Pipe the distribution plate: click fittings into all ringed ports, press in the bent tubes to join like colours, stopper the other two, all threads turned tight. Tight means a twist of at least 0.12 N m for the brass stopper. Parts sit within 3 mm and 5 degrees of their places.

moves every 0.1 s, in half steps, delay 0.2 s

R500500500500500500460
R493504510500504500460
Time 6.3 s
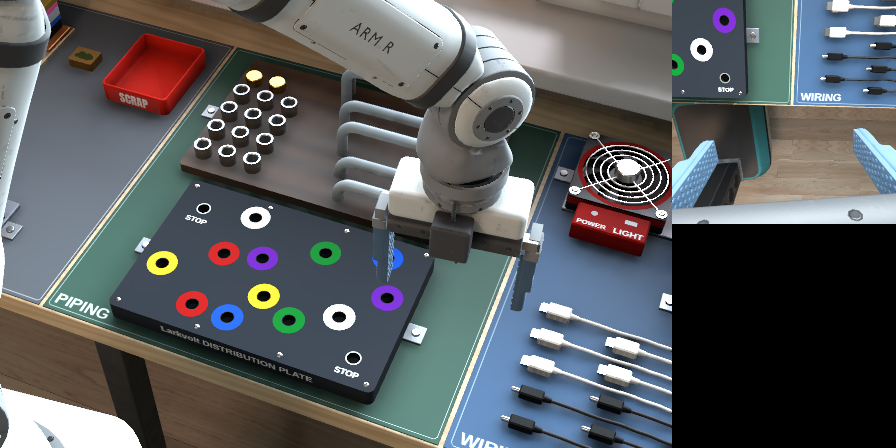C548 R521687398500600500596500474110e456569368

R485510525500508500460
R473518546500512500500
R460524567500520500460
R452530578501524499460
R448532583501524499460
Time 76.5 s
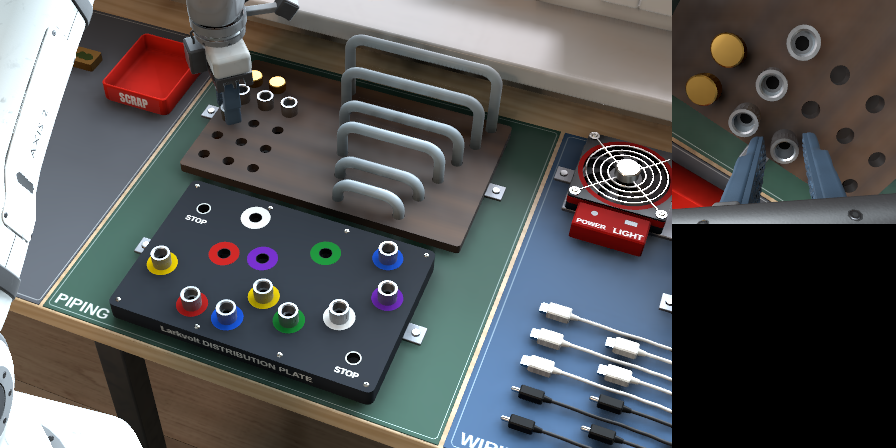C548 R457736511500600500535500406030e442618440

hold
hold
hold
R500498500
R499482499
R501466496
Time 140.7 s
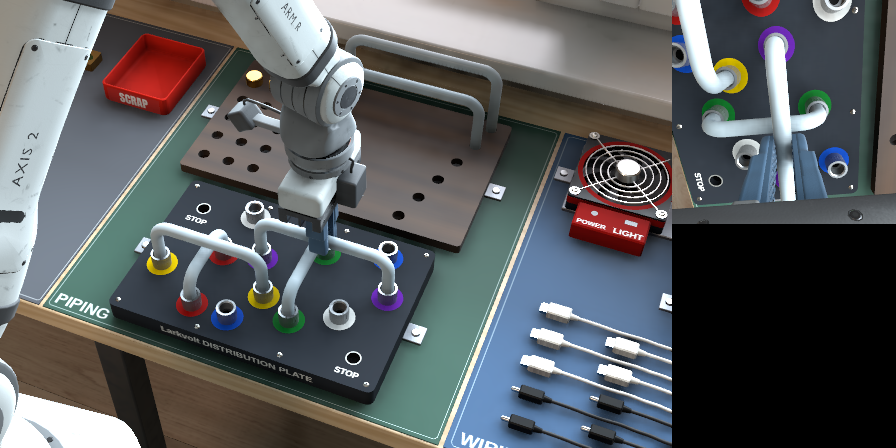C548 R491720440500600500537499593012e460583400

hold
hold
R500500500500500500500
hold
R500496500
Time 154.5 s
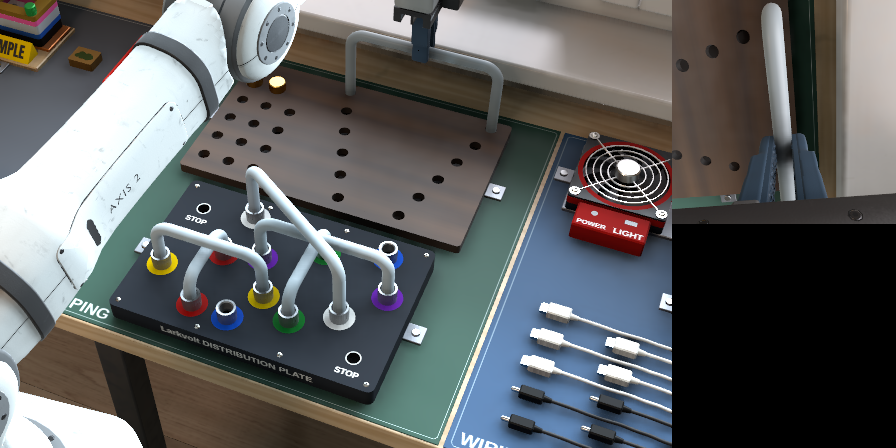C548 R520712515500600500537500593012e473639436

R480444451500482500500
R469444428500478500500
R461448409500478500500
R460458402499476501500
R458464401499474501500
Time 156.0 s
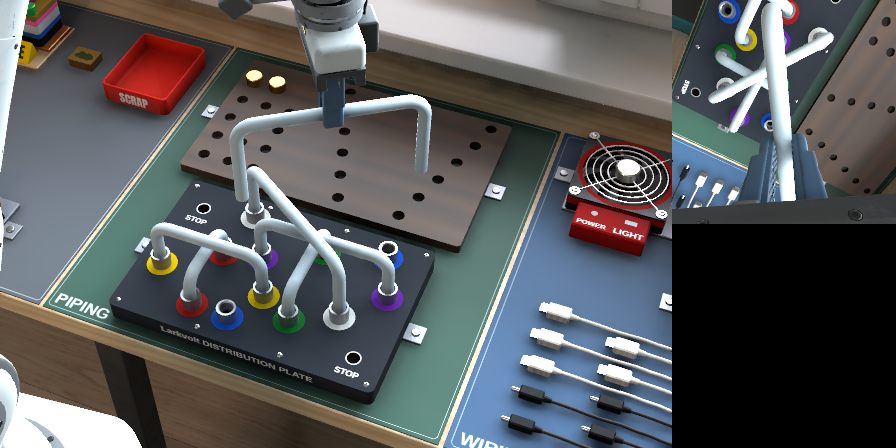C548 R491685446500600501474499596012e447571386

R483582462500478500500
R492570482499482501500
R498548493500490500500
R500524497500496500500
R500506500500498500500
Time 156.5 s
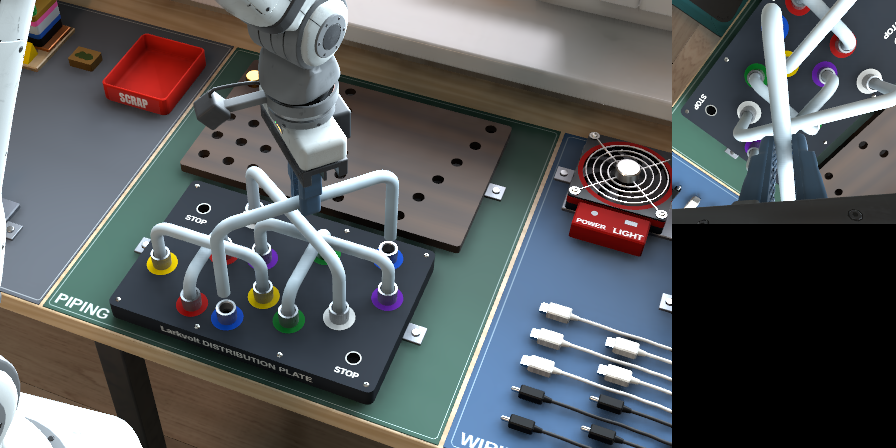C548 R487703436500600500457500590012e450573389

hold
hold
R499506501
R499512504
R500514503
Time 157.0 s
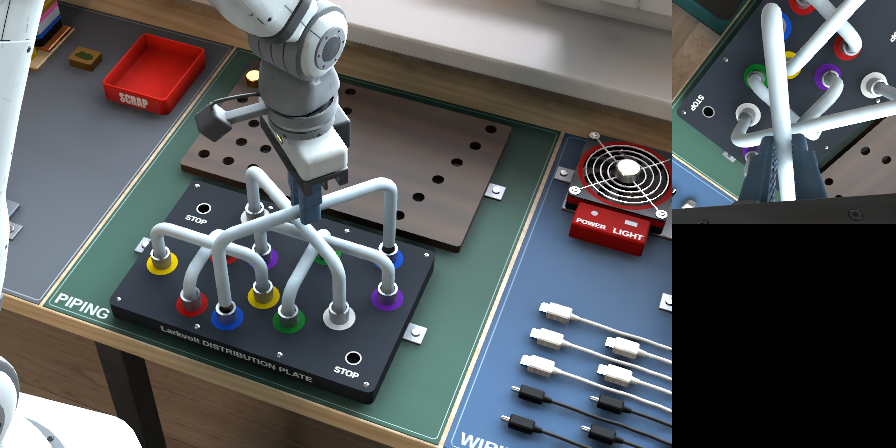C548 R487704436500600500457500590012e451573390

R500510500
R500508500
R500508500
hold
hold
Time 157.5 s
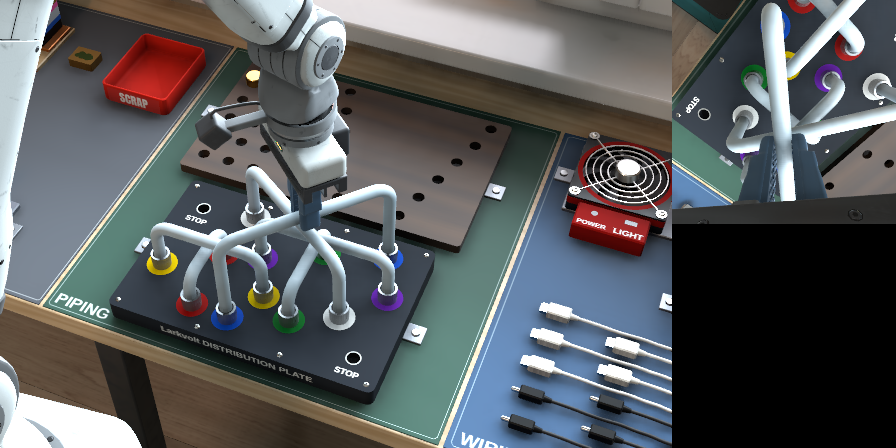C548 R486707437500600500457500590012e452575392

hold
R499512499
R499524499
R501526499
R501532499
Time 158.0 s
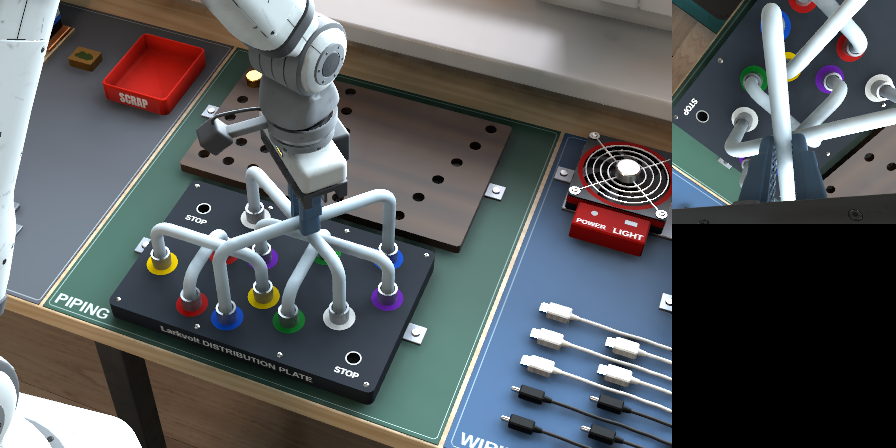C548 R486709437500600500457500590012e453575393

R500534500
R499532501
R499522501
R500512500
R500508500
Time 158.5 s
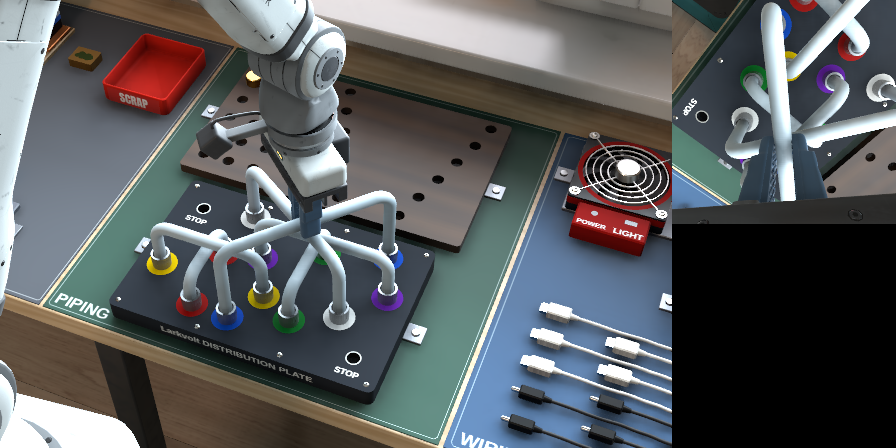C548 R487709436500600500457500590012e453576393

R499506501499500501513
hold
hold
hold
R500496497500500500506
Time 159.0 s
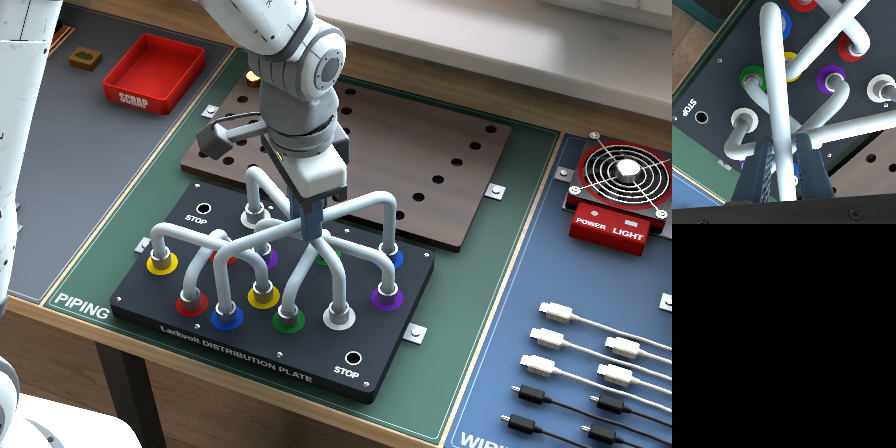C548 R486710437500600500457500590025e453576393

R501486499
R499476501
R498468511500504500500
R495468526500508500500
R492484555500512500500
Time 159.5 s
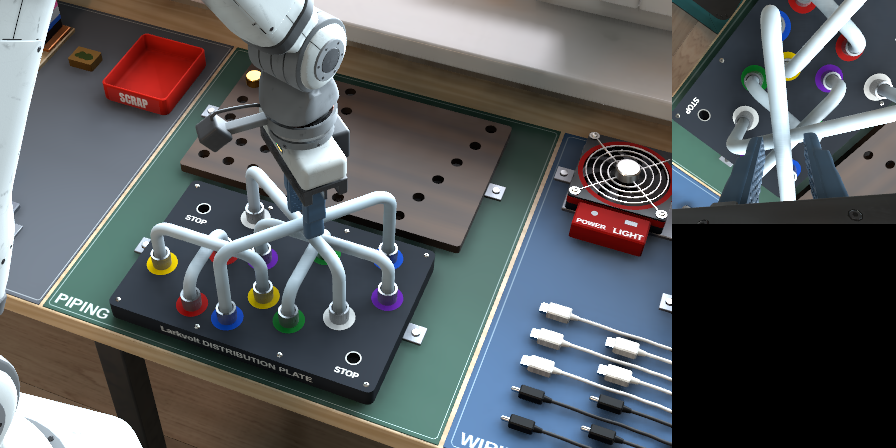C548 R486705437500600500458500591031e451574391

R487504578500514500500
R485522593500516500500
R484532597500516500500
R484536597501516501500
R484536597501518501500
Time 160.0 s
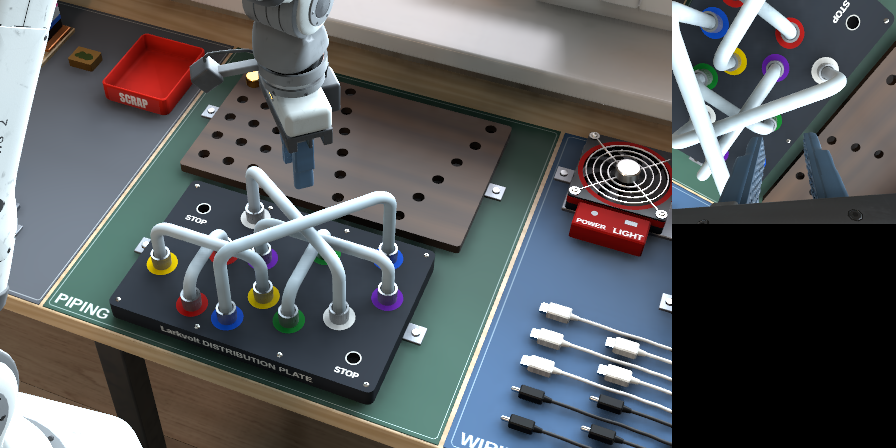C548 R483707458500600499470501595031e451580403

R485534595501518499500
R485534595501518499500
R485536595501518501500
R487536597501516501500
R484536597501516499500
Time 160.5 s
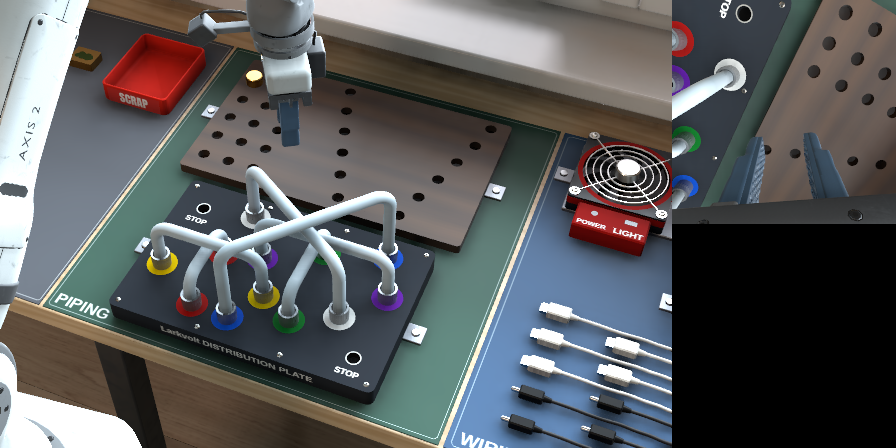C548 R478717484500600499487501599031e452595421

R484534597501518499500
R484534597501518501500
R485534595501518501500
R486534588501516499500
R486530580501514499500
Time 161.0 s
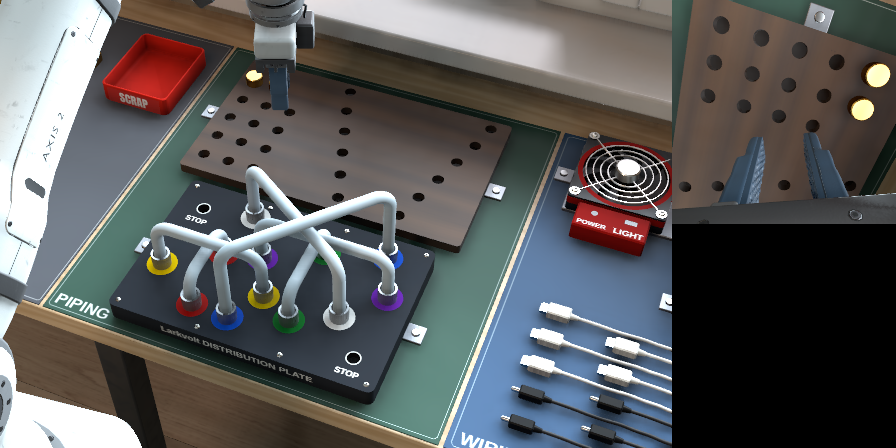C548 R474727511499600499503501600031e450616437

R491520560503510500500
R494512538503506500500
R496504519
R499502504500502500500
hold
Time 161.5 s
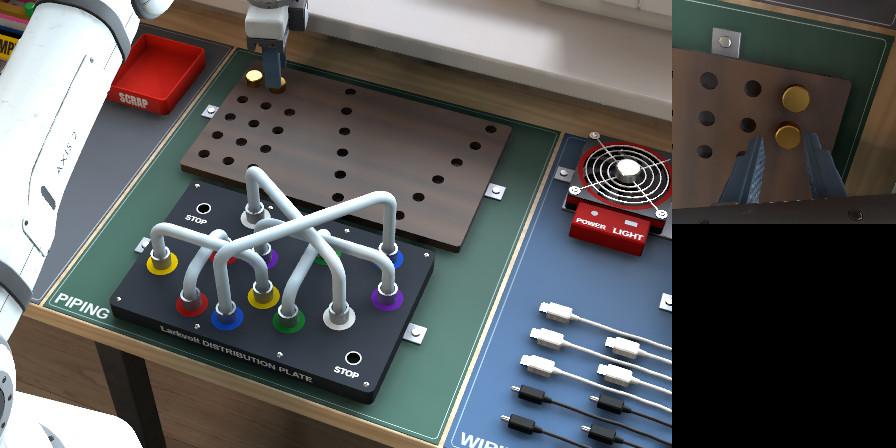C548 R471732525500600500511500599031e449632444

hold
R501510501
R503520503
R501524501
R500520500
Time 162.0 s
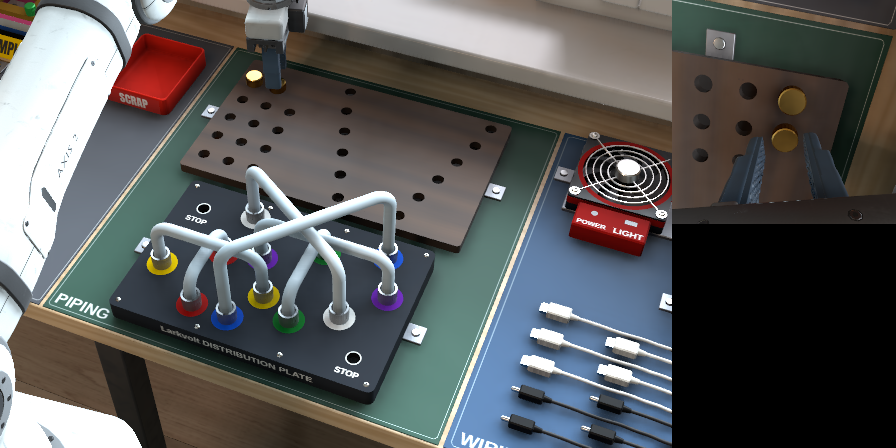C548 R472734525500600500512500599031e449634445

R500512500
R500508500
hold
hold
R500498500500500500469
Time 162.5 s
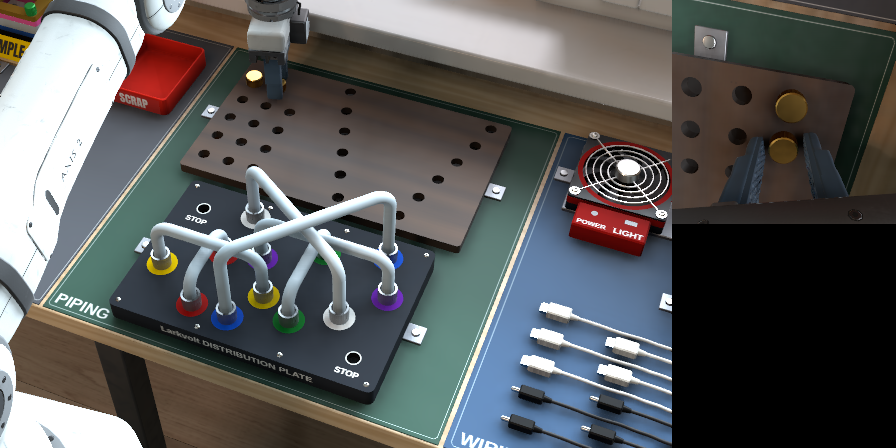C548 R472738525500600500512500599031e449636445

hold
hold
hold
hold
hold
R500498500
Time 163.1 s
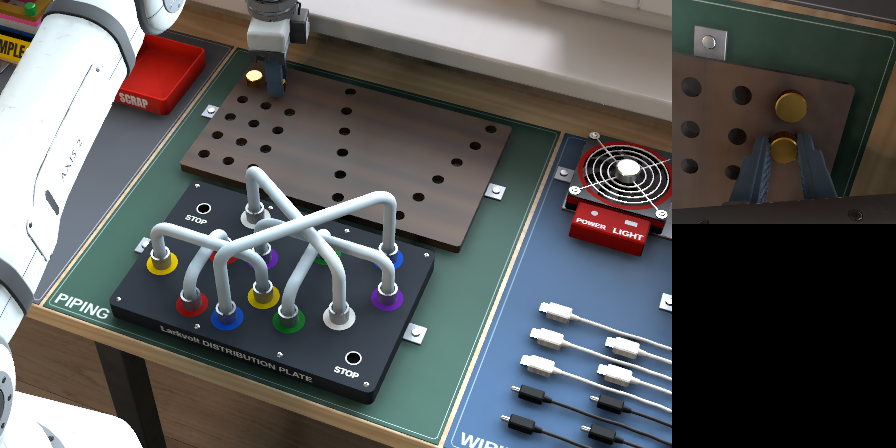C548 R472737525500600500512500599021e449636445

R500484497
R498468496500498500500
R494466480500490500500
R487474458500480500500
R478484433500472500500
R473492415500466500500
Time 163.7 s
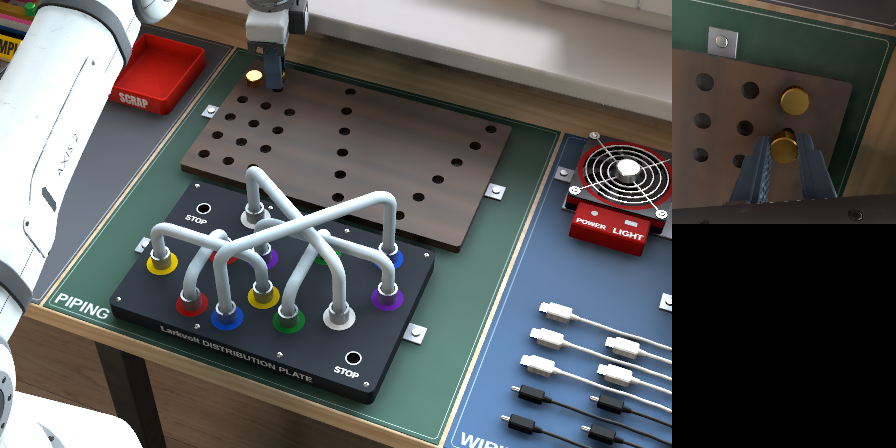C548 R471732522500600500507500600021e448627442

R471496408500464500500
R471496408499462501500
R471498408497462500500
R471498408497464500500
R470496406500464500500
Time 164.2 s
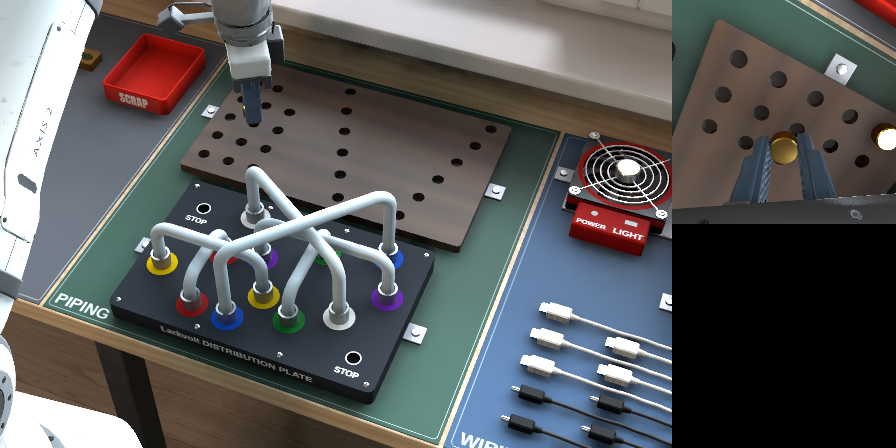C548 R464730499500600501474499597021e445606432

R470496406500462500500
R471498410499464501500
R473498417499466501500
R481498436500474500500
R487498458499484499500
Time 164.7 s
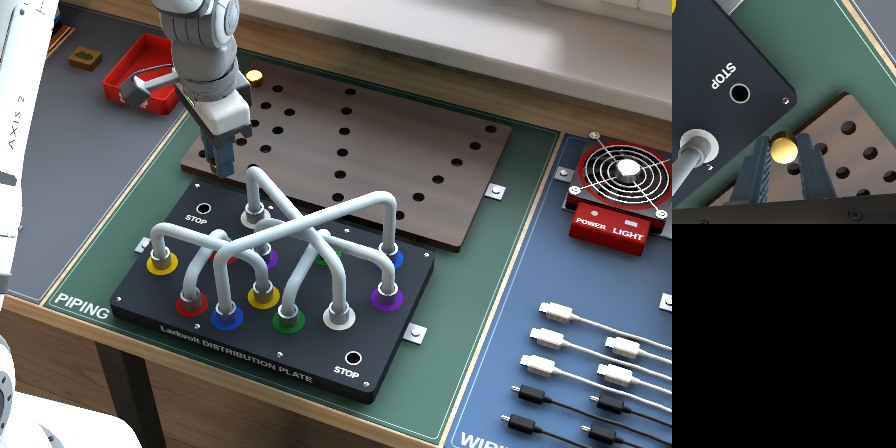C548 R456730474500600500443499582021e442593422

R494500480497492500500
hold
R501498499500500500500
hold
R500500500
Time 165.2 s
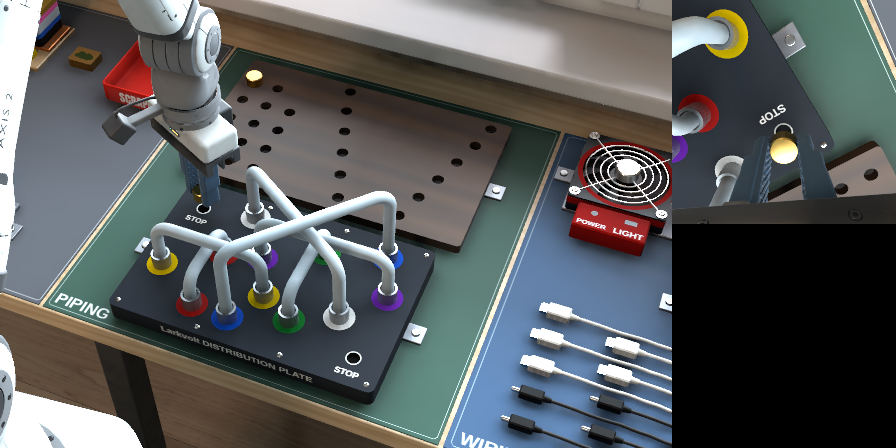C548 R454730466500600500434500575021e441591420

R499508499
R499514499
R499514499
R500512500
R500508500
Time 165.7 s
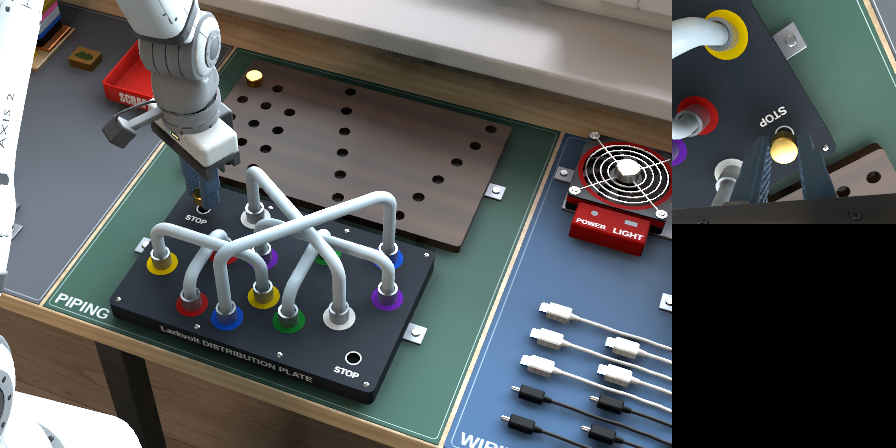C548 R454731466500600500434500575021e442592422

R500506500500504500500
R500504500500524500500
R500502500500548500500
R500502500500572500500
R500502500500592500500
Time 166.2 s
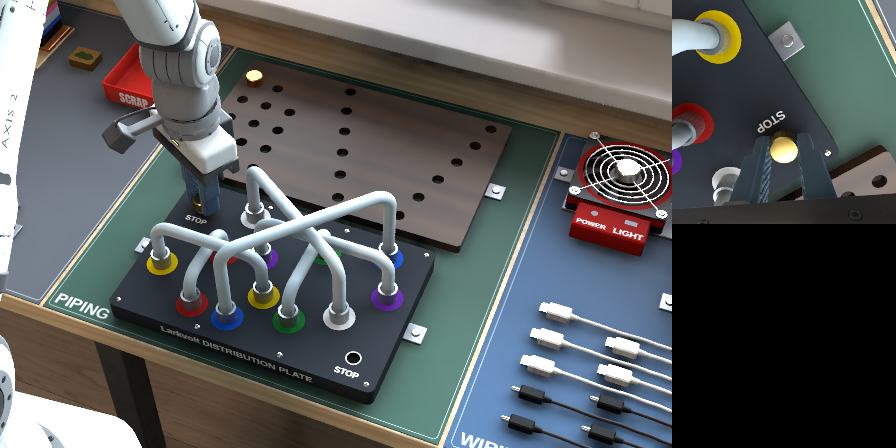C548 R453733466500600500444500583021e442593422

R500502500500602500500
R500500500500604500500
R500500500501604501500
R500500500501604501500
R501500501500604500500
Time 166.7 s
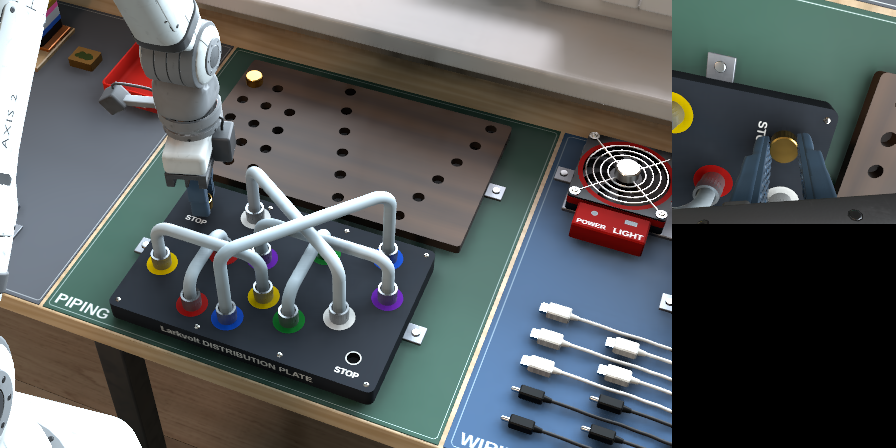C548 R453733466500600500528500596021e442593422

R500500503500602500500
R500500503500602500500
R500500503500604500500
R500500503501604499500
R501500501501602499500
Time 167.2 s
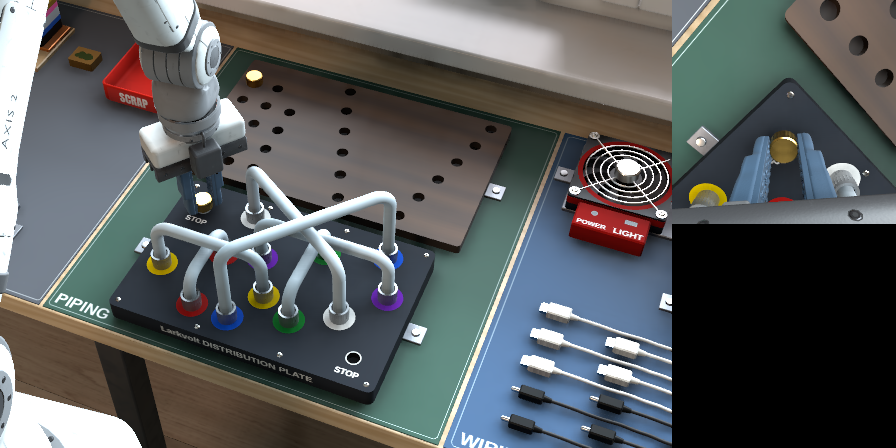C548 R453733466500600500595500532021e442593422

R503500503500602500500
R503500503500602500500
R503500503501604499500
R503500503501604499500
R503500503501602499500
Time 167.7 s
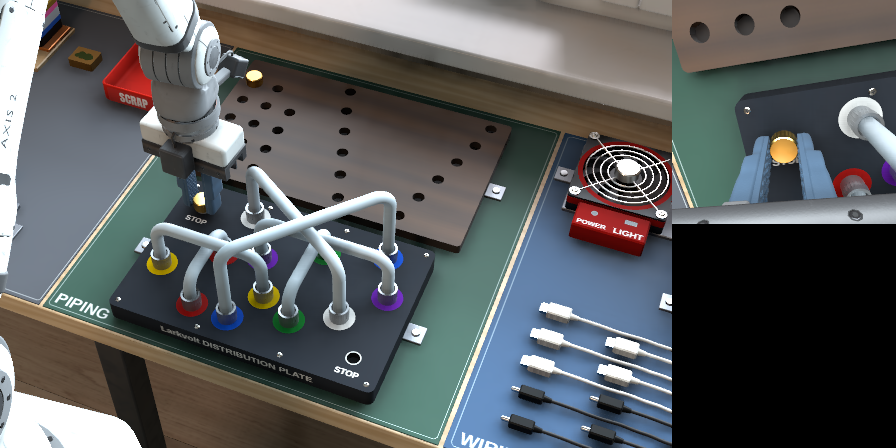C548 R453733466500600500580500440021e442593422

R503500503501602499500
R504500501501604499500
R504500501501604499500
R504500501500602500500
R504500501500602500500
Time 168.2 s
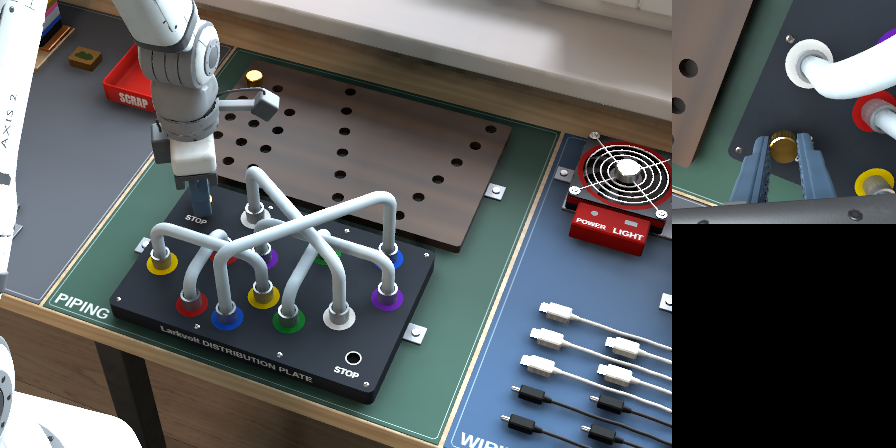C548 R453733466500600500496500400021e442593423

R503500500501604499500
R503500500501604499500
R503500500500602500500
R503498500500596500500
R503496500500560500500
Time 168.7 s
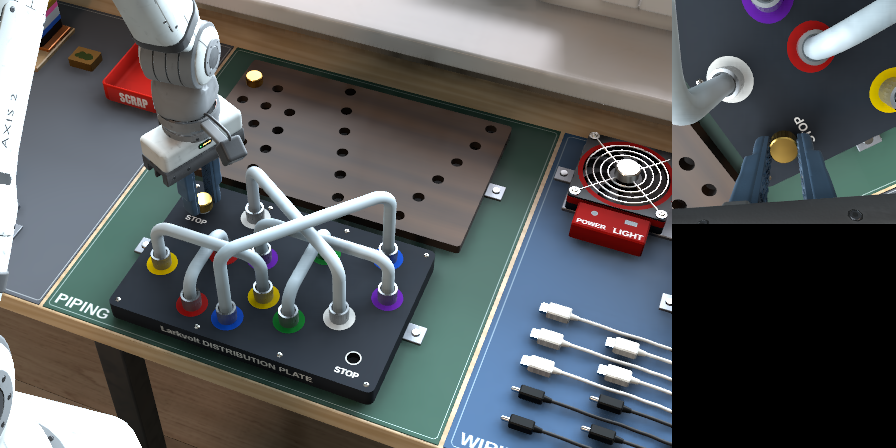C548 R453733466500600500415500447021e442593423

R503492500500522500500
hold
hold
R501498499500500500500
hold
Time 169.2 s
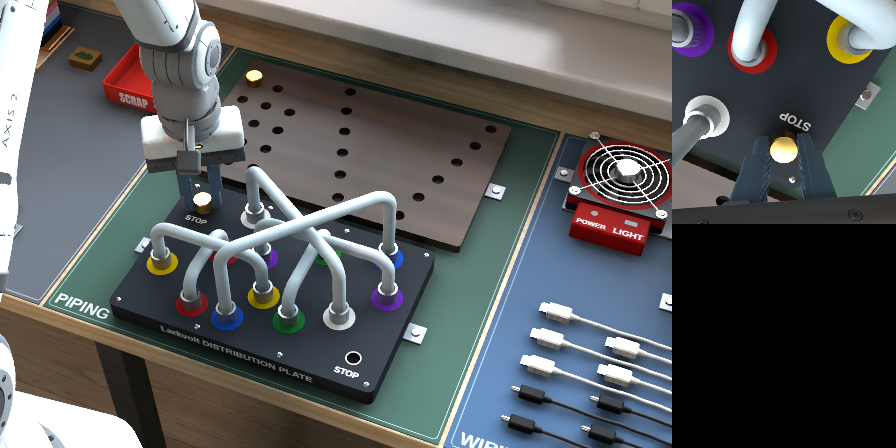C548 R453733466500600500402500481021e442593422

hold
hold
R500500500500500500500
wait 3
R500498500500500500510
R500500500500500500509
hold
hold
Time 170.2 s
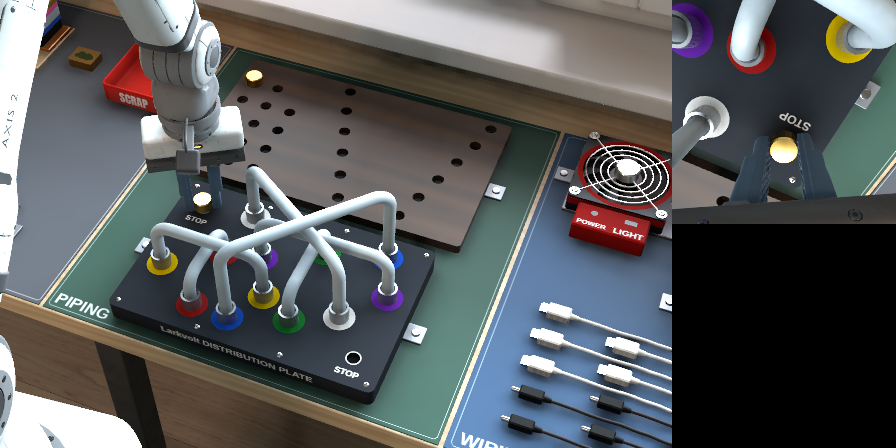C548 R453733466500600500402500482026e442593423

hold
R499498499500488500500
R499496499500472500500
R500496500500446500500
R501498499500418500500
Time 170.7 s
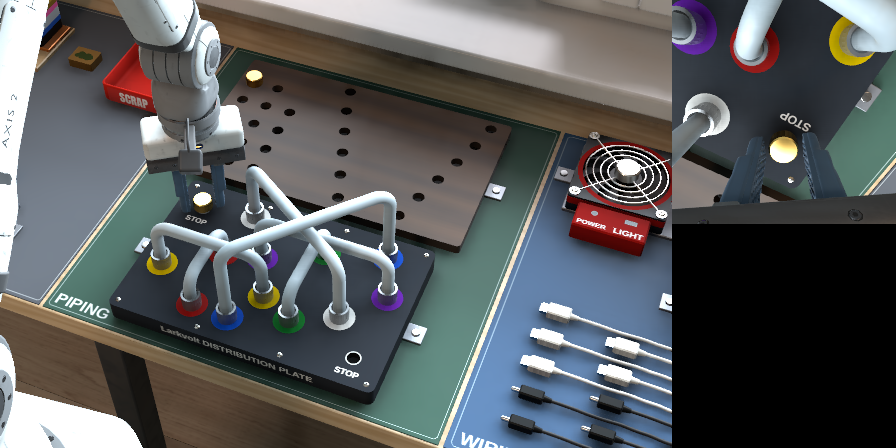C548 R453733466500600500404500472030e442593422

R501498499500400500500
R500498500500394500500
R500500500500394500500
R500500500500394500500
R500500500500394500500
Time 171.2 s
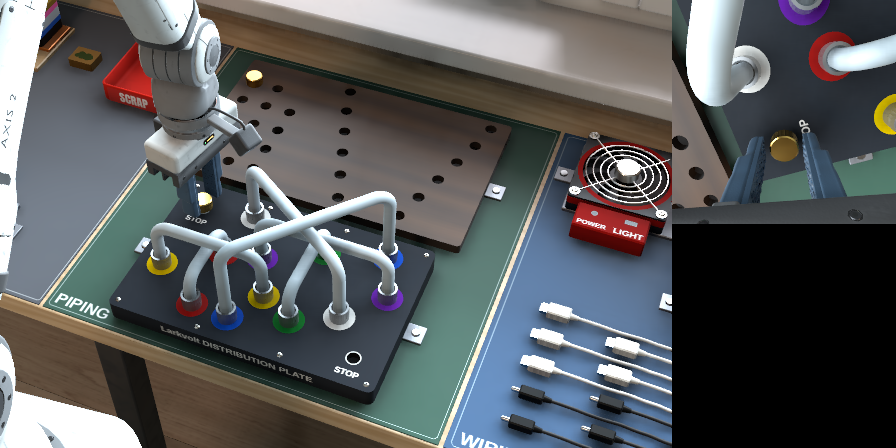C548 R453733466500600500462500408030e442593422

R500500500501394499500
R499500499501394499500
R499500499499394499500
R500500500499394499500
R501500501500394500500
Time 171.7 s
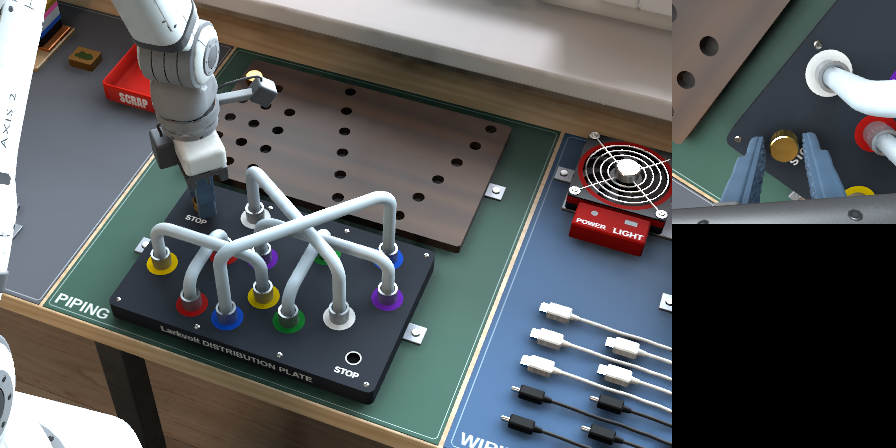C548 R453733466500600500557500418030e441593422

R500498500500392500500
R500498500500392500500
R500500500500394500500
R500500500499394499500
R500500500499394499500
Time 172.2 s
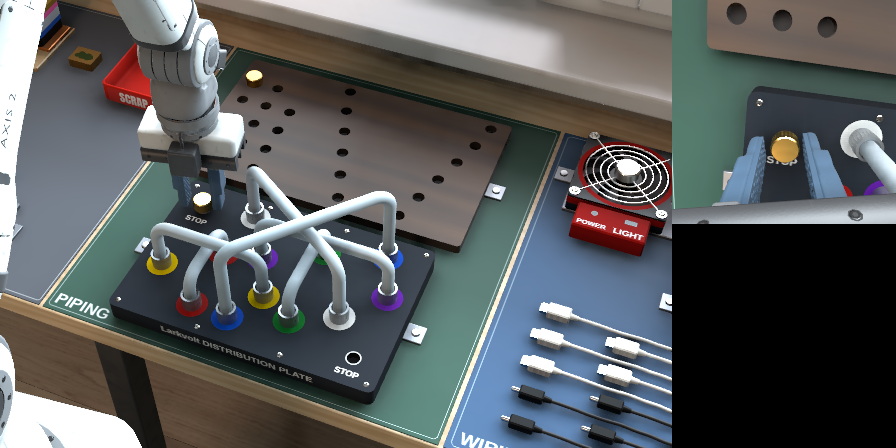C548 R453733466500600500600500504030e442593422

R499500499500394500500
R501500499500394500500
R501498499500394500500
R500500500500394500500
R500500500500394500500
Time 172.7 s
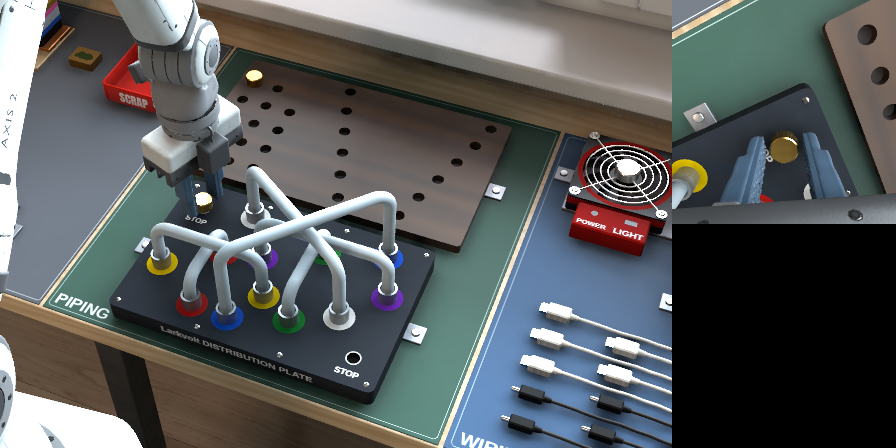C548 R453733466500600500551500586030e442593422

R500500500500410500500
R500498500500434500500
R500498500500460500500
R500500500
hold
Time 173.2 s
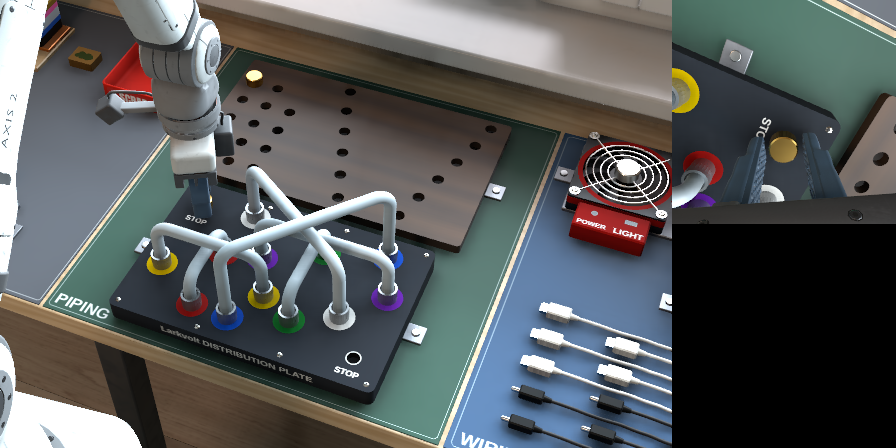C548 R453733466500600500481500598030e442593422

hold
R500500500500500500470
hold
hold
hold
hold
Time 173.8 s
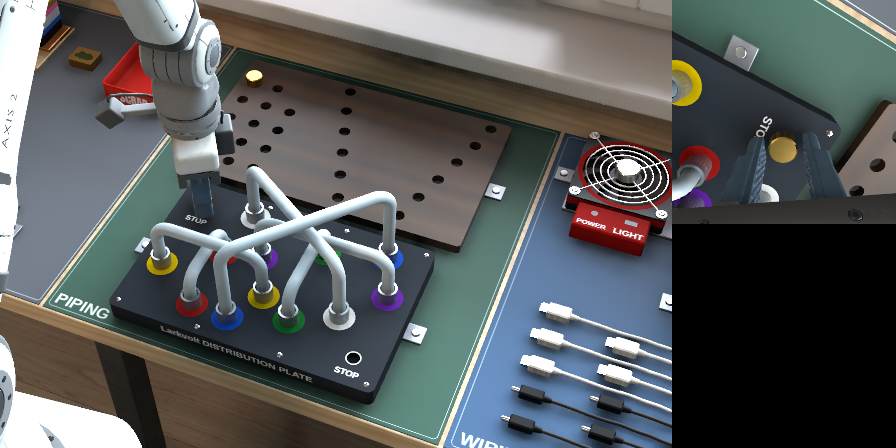C548 R453733466500600500480500598022e442593422

hold
R499498501501506499500
R499498501501526499500
R499498501500550500500
R499498501501578501500
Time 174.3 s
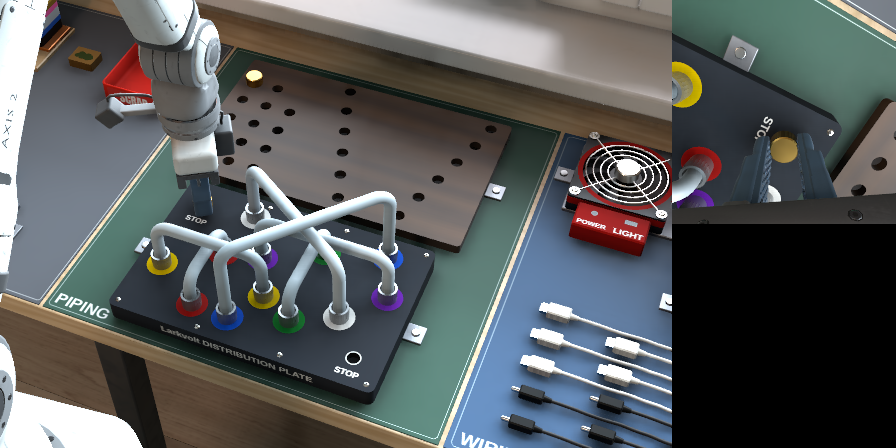C548 R453733466500600500488500599021e441593422

R499498501501600501500
R499498501500610500500
R499498501500610500500
R499498501501610501500
R499498501501610501500
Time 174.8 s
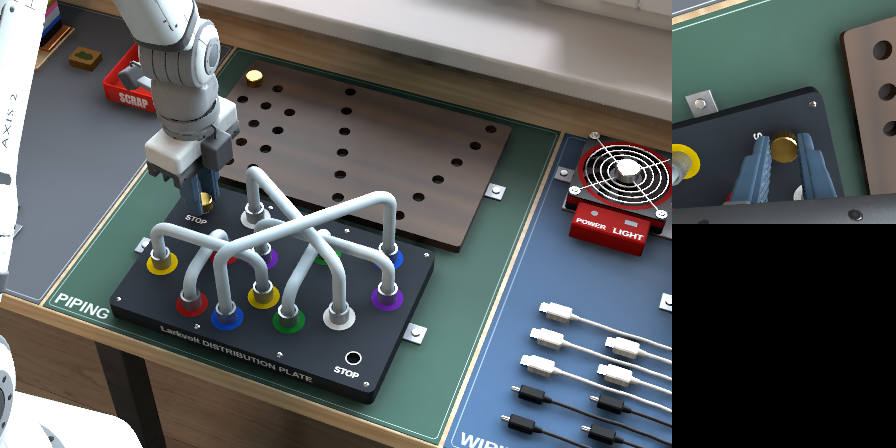C548 R453733466500600500570500572021e442593422

R499498501500610500500
R499498501500608500500
R499498501501608499500
R499498501501610499500
R499498501501610501500
